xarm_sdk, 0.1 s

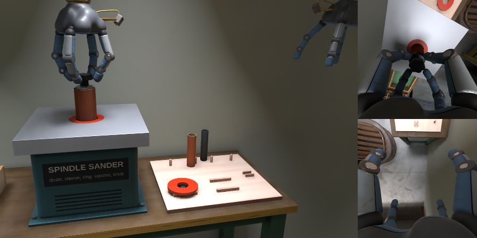R 674 -78 383, 2 11 -99, 81 -59 -5, 195, tips 0 -110 179, 109 0 179, 0 109 179, -109 0 179. L 578 680 345, 0 0 -100, -24 -97 0, 53, tips 0 36 179, 37 0 179, 0 -37 179, -37 0 179. Base. Camera -255 510 475, 95 -10 -29, -10 -99 2
right.set_servo_cartesian([673.6, -77.6, 382.6, -177.1, -5.4, 53.6])
right.set_gripper_position(850)
right.move_thumb(0.0, -109.6, 178.9)
right.move_index(109.4, 0.0, 179.0)
right.move_middle(0.0, 109.4, 179.0)
right.move_ring(-109.4, 0.0, 179.0)
left.set_servo_cartesian([578.0, 680.2, 345.2, 179.8, -0.2, -13.7])
left.set_gripper_position(231)
left.move_thumb(0.0, 36.1, 178.9)
left.move_index(36.6, 0.5, 179.1)
left.move_middle(-0.1, -36.6, 179.1)
left.move_ring(-37.2, -0.1, 178.5)
base.move(0.0, 0.0, 0.0)

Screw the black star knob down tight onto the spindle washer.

right.set_servo_cartesian([673.5, -77.7, 382.7, -177.1, -5.4, 53.6])
left.set_servo_cartesian([577.7, 680.8, 345.4, 179.7, -0.1, 6.0])
left.set_gripper_position(187)
left.move_thumb(0.0, 30.9, 178.9)
left.move_index(31.3, 0.5, 179.1)
left.move_middle(0.0, -31.4, 179.1)
left.move_ring(-33.5, -0.1, 178.6)
base.move(0.1, 0.0, 0.0)
